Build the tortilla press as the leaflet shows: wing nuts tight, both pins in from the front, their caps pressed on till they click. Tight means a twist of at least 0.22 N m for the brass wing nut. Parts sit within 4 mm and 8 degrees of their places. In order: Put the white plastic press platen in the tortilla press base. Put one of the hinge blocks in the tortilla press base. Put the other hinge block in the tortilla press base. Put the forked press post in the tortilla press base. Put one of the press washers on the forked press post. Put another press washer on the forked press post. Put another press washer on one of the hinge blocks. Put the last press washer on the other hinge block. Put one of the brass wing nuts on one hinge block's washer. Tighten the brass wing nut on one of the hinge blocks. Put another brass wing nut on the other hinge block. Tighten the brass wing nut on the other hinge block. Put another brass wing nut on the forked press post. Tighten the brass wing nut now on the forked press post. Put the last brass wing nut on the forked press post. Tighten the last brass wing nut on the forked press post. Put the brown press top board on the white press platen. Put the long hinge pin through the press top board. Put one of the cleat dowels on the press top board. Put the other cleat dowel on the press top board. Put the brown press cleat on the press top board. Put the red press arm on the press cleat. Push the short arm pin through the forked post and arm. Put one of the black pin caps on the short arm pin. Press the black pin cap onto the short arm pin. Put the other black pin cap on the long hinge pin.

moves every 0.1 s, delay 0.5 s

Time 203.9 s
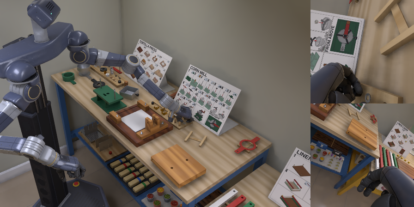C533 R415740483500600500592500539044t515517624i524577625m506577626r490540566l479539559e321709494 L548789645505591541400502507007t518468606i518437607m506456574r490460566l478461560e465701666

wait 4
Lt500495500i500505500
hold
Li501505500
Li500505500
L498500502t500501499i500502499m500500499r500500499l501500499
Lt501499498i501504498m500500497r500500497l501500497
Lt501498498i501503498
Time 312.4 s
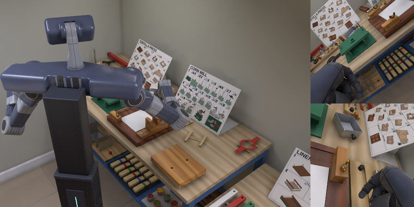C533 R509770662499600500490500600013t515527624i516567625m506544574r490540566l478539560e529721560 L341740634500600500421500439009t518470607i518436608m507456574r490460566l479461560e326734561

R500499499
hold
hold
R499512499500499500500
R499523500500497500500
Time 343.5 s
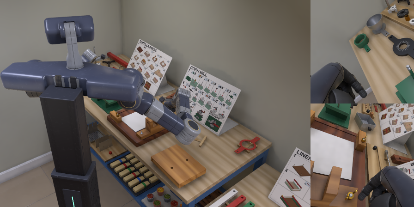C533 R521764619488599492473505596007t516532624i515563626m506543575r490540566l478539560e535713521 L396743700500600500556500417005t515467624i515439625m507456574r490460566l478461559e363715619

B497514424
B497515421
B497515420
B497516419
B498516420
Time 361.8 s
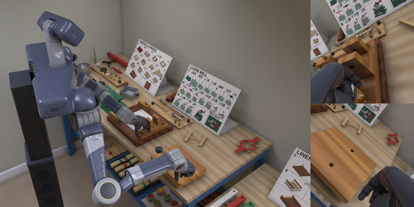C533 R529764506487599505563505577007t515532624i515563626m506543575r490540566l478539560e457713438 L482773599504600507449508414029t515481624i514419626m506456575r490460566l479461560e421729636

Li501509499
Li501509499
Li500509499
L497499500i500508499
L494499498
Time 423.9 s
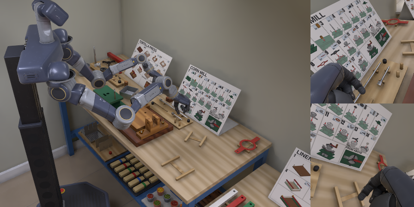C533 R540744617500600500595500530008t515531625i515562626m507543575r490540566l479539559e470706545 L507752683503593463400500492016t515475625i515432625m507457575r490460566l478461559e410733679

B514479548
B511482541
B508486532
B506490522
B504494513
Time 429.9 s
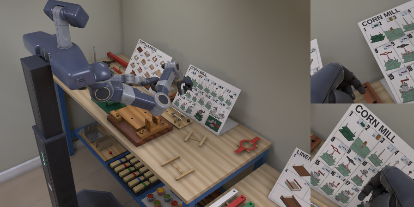C533 R544744662500600500579500562008t515531625i515562626m507543575r490540566l479539559e505706570 L512767704558582505433551446016t515475625i515432625m507457575r490460566l478461559e387735678

R498510501 L500500499497500503500
R498521503 L500501500494500507500
R498533503 L500502501492500511500
R498540502 L501504501491500513500
R499542501 L501504500490500514500
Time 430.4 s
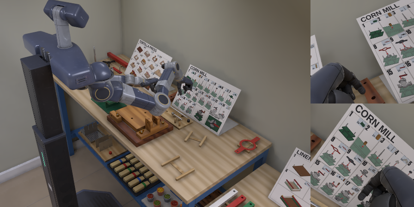C533 R545744662500600500579500562008t515531625i515562626m507543575r490540566l479539559e505706570 L512767704557582504432550446016t515475625i515432625m507457575r490460566l478461559e386735678

R499540500e492510504 L501504500490500514500
R499532499 L501503500490501513500
R499522499 L500503500490500512500
R499511499 L500502500492500510500e520481505
L500501499494500508500
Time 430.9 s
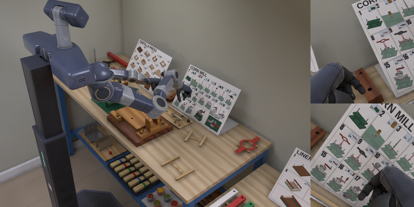C533 R544762664499600500579501562008t515531625i515562626m507544575r490540566l479539559e500713571 L512770705540591492425527440016t515475625i515432625m507457575r490460566l478461559e393722690

hold
L499499499499500501500
hold
hold
hold
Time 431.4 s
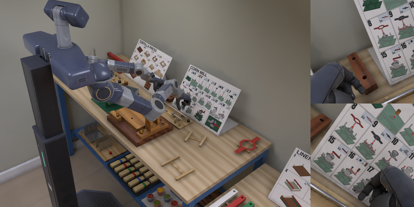C533 R544773664500600500579500562008t515531625i515562626m507544575r490540566l479539559e498716572 L512772705520595477422501438016t515475625i515432625m507457575r490460566l478461559e402710695

hold
R498512500 L499513499
R498524500500499499500 L499525499
R498527499 L499528498
R499521499 L499522499
R499512499 L499512499
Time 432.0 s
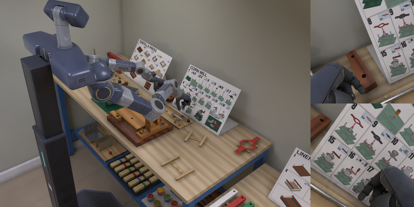C533 R544773664500600500579500562008t515531625i515562626m507544575r490540566l479539559e498716572 L512772705519595476421500438016t515475625i515432625m507457575r490460566l478461559e403710695

hold
hold
hold
hold
Rt500506500i501494500 Lt500493500i500505500
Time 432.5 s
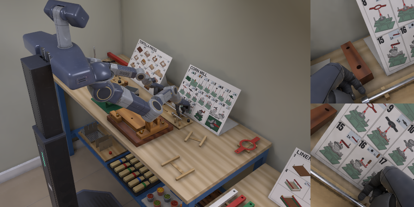C533 R544785664500600500578500562008t515530625i515563626m507544575r490540566l479539559e495719574 L512784705519595476421500438016t515475625i515432625m507457575r490460566l478461559e405715690

hold
Rt500506500i500499500 Li500505500
Rt500506498i501494498m500500499 Lt500495500i500505500
Rt501510497i502490497m500500497r500500497l500500498 Lt500495500i500505500
Rt501510497i502489497 Lt500500499i500505500
R499499499t501509497i501491497m500500497r500500497l500500497 Lt501496499i501504499m500500499
Rt501509497i501492497m500500497r500500497 Lt501491497i501508497m500500497r500500498l501500499
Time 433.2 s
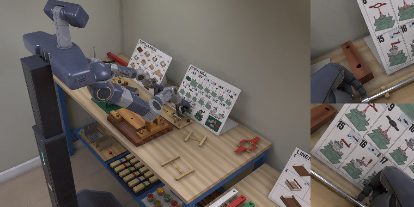C533 R544785664501600500578500562001t515535625i516558626m507544575r490540566l479539559e495719574 L512784705519595476421500438008t515469625i515436625m507457575r490460566l478461559e405715690

Rt501507497i501493497m500500497l501500498 Lt501485496i502512496r500500497l501500497
Rt500505498i500495498m500500497r500500497l501501498 Li502512496m500500497
R499497499t500504499i500496499m500500497r500500497l500501498 L499497499t501486496m500500497r500500497
R499495499t500503499m500500497l500500498 L499495499m500500497r500500497l501500498
R499491499m500500497r499501498l500500498 L499491499m500500497l501499498
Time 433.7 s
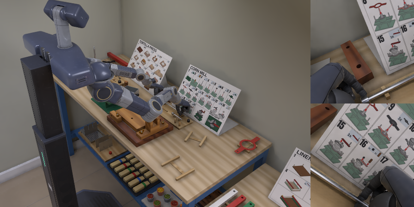C533 R544785664500600500578500562000t516541623i517552624m507544571r490540563l479539557e495719574 L512784705519595476422500438006t515468625i515439626m507457574r490460566l478461559e405715690

R499487499t500503499i500497499m500500497 L499488499i502513496m500500497r500500497l500499498e500493505
R499483499t500502500i500499500m500501499l500501499 L499483499m500500497l500500498
R499480499t500501500m500500501r500501501l500500501e506492499 L498480499m500500497r500499497l500500498
R499484499i500501500m500500503r500501502l500500502 L498483498
R499492499t500501500m500499504r500500503 L499491499500501500500m500500497l500499498
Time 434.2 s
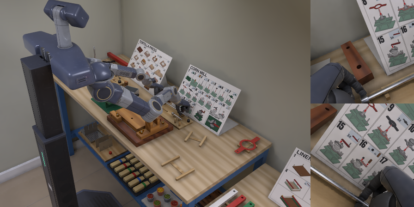C533 R544784664500600500578500562000t515541623i517552624m507544567r491540559l479540554e495719574 L512783705519595476421500438004t515466624i516439625m507456569r490460561l479461556e405714691

Rr500500503l501499502 Lr499499498
Rt500500501m500500503r500499503l501499502
Rl501499502 Lm500499499r500499499l500499499
Rm500500502r500500502l500500502
Rt500501499m500500502
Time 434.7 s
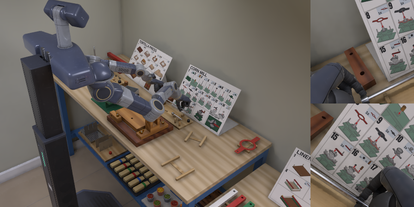C533 R544776664501600500578499562000t515540624i516554625m507544567r490541559l478540554e498717572 L512775704519595476421500438004t515467624i516440626m507456565r490459558l479460553e403711694

R498498500i500499500l500500501
Rr500500501
hold
Rm500500501
Rl500500501
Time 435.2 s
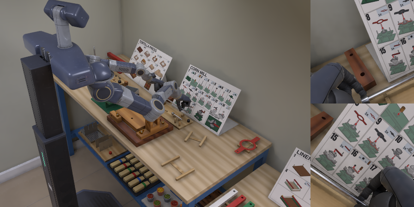C533 R544776664501600500578500562000t515539625i516554625m507543571r490541563l479539557e498716572 L512775705519595476421500439004t515467624i516440626m507455563r490458556l478458551e404711694

R498497499 L497497498500499500500
R495486501500497500500 L491486497500497500500
R491474504500494500500 L483474496500494500500
R487465506500492500500 L476465496500492500500
R484461508500490500500 L471461495500490500500e475494512
R482459509500489500500 L468460495500490500500e474493511
R479462510500489500500 L466462496500490500500e475494509
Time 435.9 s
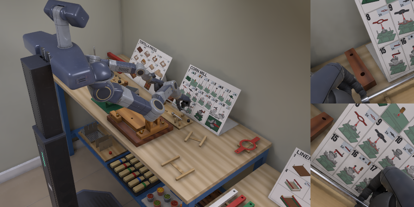C533 R543775664500600500578500562000t515539624i516554625m507544573r490541564l478539558e498716572 L512774704519595476421500438004t515467624i516440626m507455563r490458556l478458551e403711694

R476465511500490500500 L463465497500490501500e475495507
R472468512500490501500r500500501 L460468497500490501500e474496505
R467473513500490501500 L457473497499490501500e471498503
R464478514500490500500 L453479498499490501500e468500501
R461485515500489500500e500492513 L451486498500490501500e466503497
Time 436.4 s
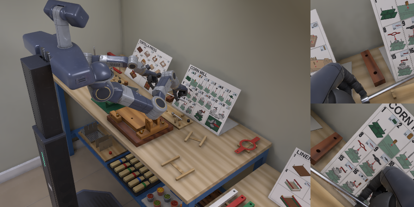C533 R536755669501600500566499575000t515539624i516554625m507544573r490541564l478539559e502711572 L497755703524595480433501425004t515467624i516440626m507455563r490458556l478458551e386709701

R461490514500489500500 L452491498500490500500e465505494
R467495512500492500500 L459495498499491500500e469504493
R474498509500494500500 L469498498499494501500
R486499504 L483500498500497501500
R496500500500499501500 L495500498500499501500
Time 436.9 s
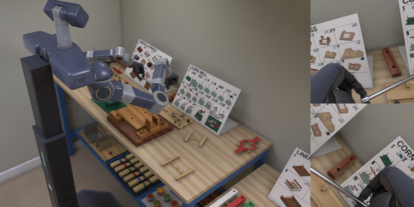C533 R519741677501600500550499587000t515539624i516554625m507544573r490541565l478539559e503706577 L474740702527595485449501414004t515467624i516440626m507455563r490458556l478458551e369709702

L500500498
hold
hold
hold
B499499502
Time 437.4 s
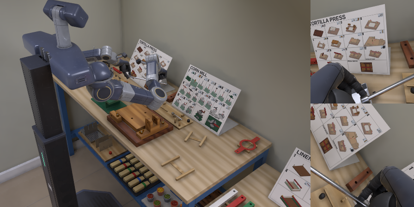C533 R505739682501600500540500592000t515539624i516554625m507544573r490541565l478539559e501705581 L458738702529595488460501408004t515467624i516440626m507455563r490458556l478458551e358710699

B496495508
B492488518
B488482528
B485476536
B481471544
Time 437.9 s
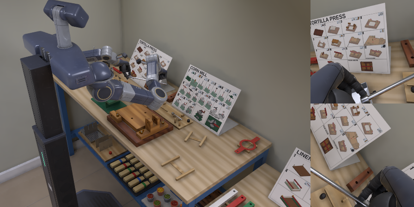C533 R505739682500600500539500592000t515539624i516554625m507544573r490541565l478539559e501705581 L458738702528595488460500408004t515467624i516440626m507455563r490458556l478458551e358710699

B478466552
B475462559
B473457565
B471453570
B470450575
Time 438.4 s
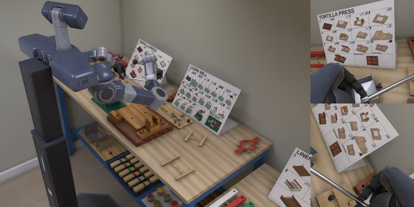C533 R496739682500600500530500595000t515539624i516554625m507544573r490541565l478539559e502705580 L447738697530595490469500405004t515467624i516440626m507455563r490458556l478458551e346710681

B468449578
B468447580
B468446581
B468446581
B468448579
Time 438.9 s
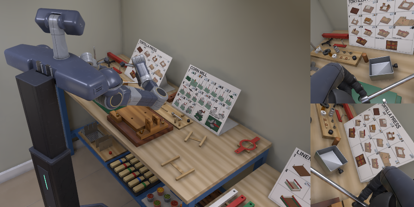C533 R473739678500600500507500600000t515539624i516554625m507544573r490541565l478539559e503705581 L422739681531595498493500400004t515467624i516440626m507455563r490458556l478458551e327710639

B469449577
B470451573
R501499499 B471455569
B474459563
B476463557
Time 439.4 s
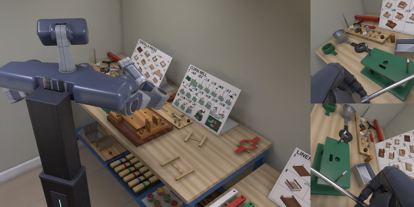C533 R447739665500600500476500597000t515539624i516554625m507544573r490541565l478539559e505705581 L397738652530595507523500403004t515467624i516440626m507455563r490458556l478458551e319710584

B479467550
B482473542
B486478534
B489484525
B493490515
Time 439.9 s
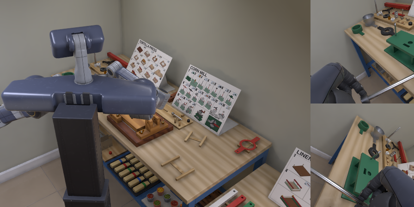C533 R429739647500600500452500587000t515539624i516554625m507544573r490541565l478539559e506705582 L384738622527595515548500412004t515467624i516440626m507455563r490458556l478458551e326710537

hold
hold
hold
R499512499 L499511499
R499524498 L499524498
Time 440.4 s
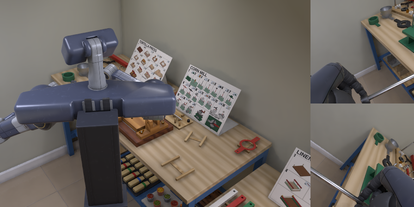C533 R422739637500600500440500580000t515539624i516554625m507544573r490541565l478539559e507705583 L381738606525595518559500419004t515467624i516440626m507455563r490458556l478458551e333710517

R499534498500500501500 L500533498e507514490
R500540499 L500538499500500501500e507513491
R500543500 L500542500e509515491
R500543500500500501500 L500542500e510515492
R500543499 L500541499499500501500e510514493
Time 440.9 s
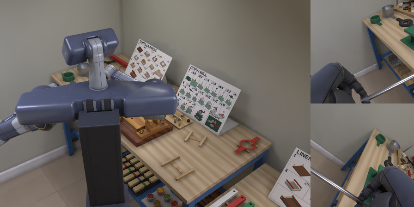C533 R420743637500600500440500580000t515539624i516554625m507544573r490541565l478539559e506708581 L380742606525595518560500420004t515466624i516440626m507455563r490458556l478458551e334713515

R501541499 L501539498e510513495
R501534499500500500500 L501533498e509511496
R501525498 L501525499e507508498
R501512499500500501500 L501513499
R501503499 L501503499
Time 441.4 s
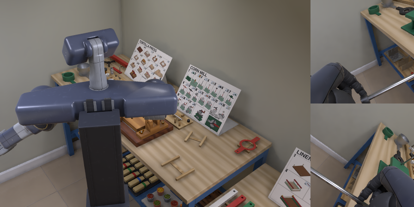C533 R420766637499600499440500580000t515539624i516554625m507544573r490541565l478539559e504716576 L379764606524595518560500420004t515466624i516440626m507455563r490458556l478458551e339721510

R501499499
hold
hold
hold
R502498500
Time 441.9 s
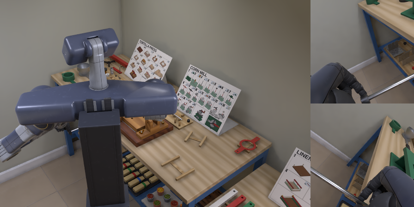C533 R420780637498600499440500580000t515539624i516554625m507544573r490541565l478539559e502720574 L379778606523596517560500420004t515466624i516439626m507455563r490458556l478458551e342725508

R504497501 L503498500
R505496501 L505498502
R506497502 L506499502
R505499502 L505499502
R505500502 L505499502
R504500501 L504499501
R504500501 L504499501
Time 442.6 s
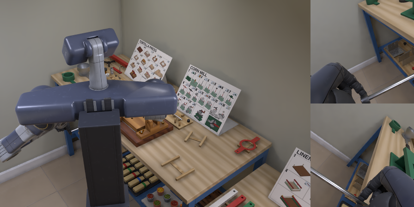C533 R420779637498600499440500580000t515539624i516554625m507544573r490541565l478539559e503720574 L380778606523596517560500420004t515466624i516439626m507455563r490458556l478458551e342725509

R504499501 L504499501
R505499502 L505499502
R505499503 L505499502
R505499503 L505499502
R505498502 L505499503
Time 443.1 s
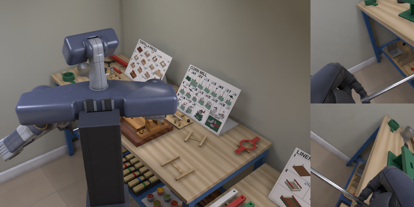C533 R423779639498600499440500580000t515539624i516554625m507544573r490541565l478539559e504720574 L382778608523596517560500420004t515466624i516439626m507455563r490458556l478458551e343725511

R506498502 L506499503
R506498502 L505499502
R505499502 L505499502
R505499502 L505499502
R505499503 L505499502
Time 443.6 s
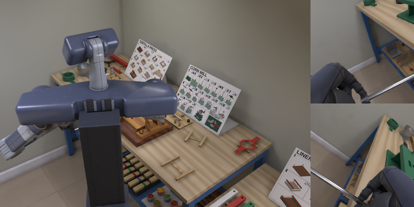C533 R425779641498600499440500580000t515539624i516554625m507544573r490541565l478539559e505719574 L384778610523596517560500420004t515466624i516440626m507455563r490458556l478458551e344726513

R505499503 L506499503
R506499502 L506499503
R506499502 L505499502
R505499502 L505499502
R505498502 L505499502
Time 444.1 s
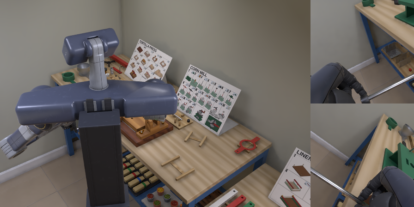C533 R427779642498600499440500580000t515539624i516554625m507544573r490541565l478539559e506719574 L386778611523596517560500420004t515466624i516440626m507455563r490458556l478458551e346727516

R505498502 L505499503
R505499503 L505499503e501498508
R505499502 L505499502e500498507
R504499501
hold
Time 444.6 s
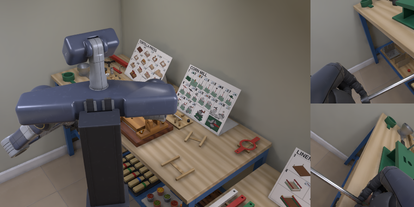C533 R430779644498600499440500580000t515539624i516554625m507544573r490541565l478539559e507719574 L389778613523596517560500420004t515466624i516440626m507455563r490458556l478458551e347727518

L501499499
hold
Rt500501500i500499500
Rt500501500i500499500 L500499499
Rt500499500i500501500
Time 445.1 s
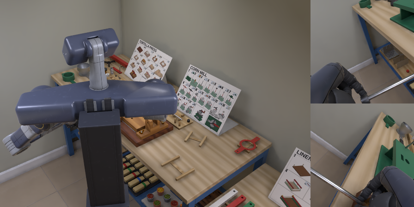C533 R432779646498600499440500580000t515539624i516554625m507544573r490541565l478539559e508719574 L391778615523596517560500420004t515466624i516439626m507455563r490458556l478458551e347727521

Rt500498500i500502500
Rt500496500i500504500
Rt500495500i499505500
Rt500494500i499506500m500500501
Ri499505500
Rt500497500r500500501l501500501
hold
R500497498i500501500 L502499500
R500484498e503493505 L510499506
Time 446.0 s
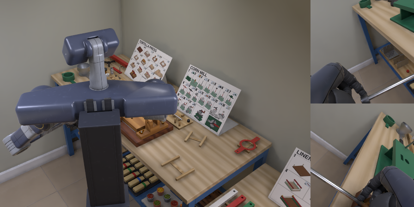C533 R432779646498600499440500580002t515534624i516559625m507544573r490541565l478539559e507719574 L391778615523596517560500420004t515466624i516439626m507455563r490458556l478458551e347727521

R502468499e507488508 L518499512
R508457500r500499500e512487507 L524499517
R518455499e517488506 L527499519
R534469499 L528499519
R548486500 L527499518
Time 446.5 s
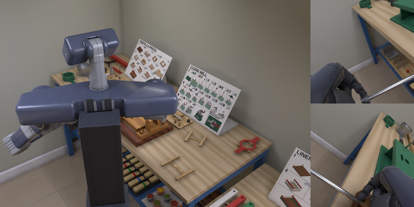C533 R432778646498600499440500580007t515531624i515563625m507544574r490541566l479539560e508718575 L391778615523596517560500420004t515466624i516439626m507455563r490458556l478458551e348727522

R556496500 L527498518e518494527
R557498500 L527498519e519492528
R556500500500500499500 L527499519e521492526
R553500500 L526499518e522492524
R544499500 L522498516e521492520
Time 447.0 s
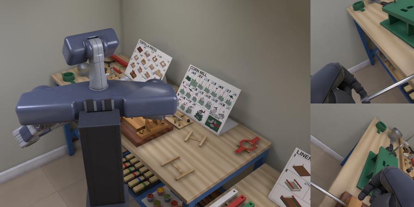C533 R442760646498600499440500580008t515531624i515563625m507544574r490540566l479539560e521715574 L405778625523596517560500420004t515466624i516439626m507455563r490458556l478458551e357726537

R532499499 L518498513t502488496i502514495r499499499e517493516
R517499499 L510499506
L503498501
hold
hold
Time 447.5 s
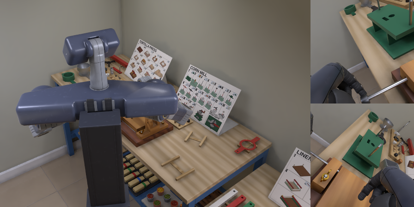C533 R472759646499600499440500580008t515531624i515563625m507544574r490540566l479539560e536718564 L419778636523596517560500420004t515466624i515439626m507455563r490458556l478458551e368722550

hold
L501498500
L503498501
L504498502
L504498502
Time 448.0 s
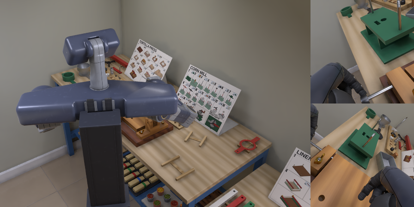C533 R478759647499600499440500580008t515531624i515563625m507544574r490540566l479539560e538718562 L423778639523596517560500420004t515467624i515440625m507455563r490457556l478458551e371721553

L505498502
L505498502
L505498502
L505498502
L505498502
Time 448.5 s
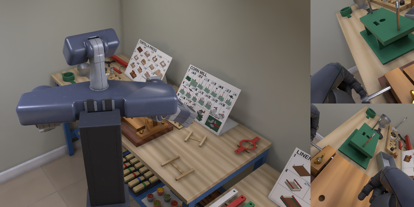C533 R478759647499600499440500580008t515531624i515563625m507544574r490540566l479539560e538718562 L424778640523596517560500420004t515467624i515440625m507455563r490457556l478458551e372721554

L505498502
L505498502
L505498502
L505498502
L505498502
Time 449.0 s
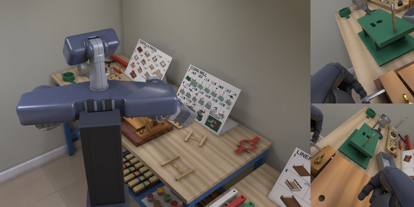C533 R478759647499600499440500580008t515531624i515563625m507544574r490540566l479539560e538718562 L426778642523596517560500420004t515467624i515440625m507455563r490457556l478458551e375720555

L505498502
L505498502
L505498502
L505498502
L505498502
